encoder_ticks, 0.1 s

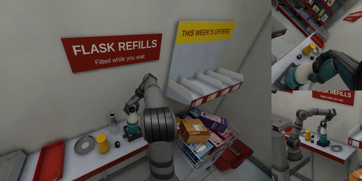R joints 2 18 -27 86 42 93 -115, 442 -65 203, 1 -1 -100, 13 99 -1, 35, tips 12 15 104, 19 62 105, 3 63 105. Torso joints 520. Base. Camera 20 119 653, 75 -37 -54, -44 -90 0
2071,2248,1738,3026,2525,3109,740,35,12,15,104,19,62,105,3,63,105,520,0,0,2048

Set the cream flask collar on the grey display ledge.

2085,2284,1751,2960,2515,3183,693,20,14,39,97,18,47,102,4,54,103,520,0,0,2048
